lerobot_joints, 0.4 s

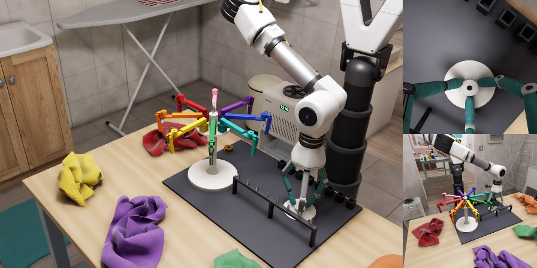R joints 86 4 -118 91 85 -62 0, 506 111 28, 0 0 -100, 0 100 0, 28, tips 0 -20 200, 18 10 200, -18 10 200. Torso joints 487. Base. Camera 1308 514 803, -61 -58 -54, -69 72 0
{"j1.pos": 85.8, "j2.pos": 3.6, "j3.pos": -118.4, "j4.pos": 90.9, "j5.pos": 84.5, "j6.pos": -61.9, "j7.pos": 0.0, "grip.pos": 16, "thumb_x.pos": 0.0, "thumb_y.pos": -19.9, "thumb_z.pos": 199.7, "index_x.pos": 18.1, "index_y.pos": 10.3, "index_z.pos": 199.7, "middle_x.pos": -18.2, "middle_y.pos": 10.4, "middle_z.pos": 199.7, "t1.pos": 486.9, "forward.pos": 0.0, "left.pos": 0.0, "turn_left.pos": 0.0}

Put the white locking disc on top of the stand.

{"j1.pos": 85.2, "j2.pos": 3.3, "j3.pos": -118.8, "j4.pos": 90.3, "j5.pos": 84.2, "j6.pos": -61.4, "j7.pos": -0.1, "grip.pos": 5, "thumb_x.pos": 0.0, "thumb_y.pos": -11.6, "thumb_z.pos": 196.7, "index_x.pos": 7.0, "index_y.pos": 3.9, "index_z.pos": 196.0, "middle_x.pos": -7.5, "middle_y.pos": 4.7, "middle_z.pos": 195.9, "t1.pos": 486.1, "forward.pos": -0.2, "left.pos": 0.1, "turn_left.pos": 0.0}
